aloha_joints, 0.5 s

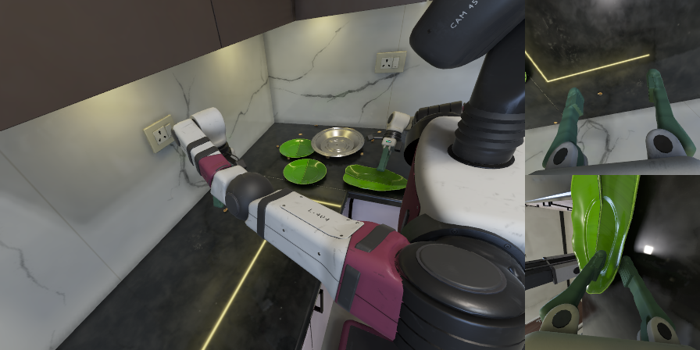R joints -17 67 30 -63 102 -62, 166 -530 27, 13 69 -71, -13 -70 -71, 21. L joints 87 -2 30 -164 111 -154, 546 -34 225, 0 0 -100, 0 100 0, 100. Torso joints 793. Camera 163 363 642, 45 -68 -58, -88 -45 -15
[1.524, -0.037, 0.529, -2.854, 1.941, -2.686, 1.00, -0.303, 1.175, 0.531, -1.106, 1.787, -1.077, 0.21, 0.793]

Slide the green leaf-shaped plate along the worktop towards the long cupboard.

[1.521, -0.037, 0.539, -2.855, 1.946, -2.686, 1.00, -0.333, 1.176, 0.584, -1.081, 1.764, -1.056, 0.00, 0.793]
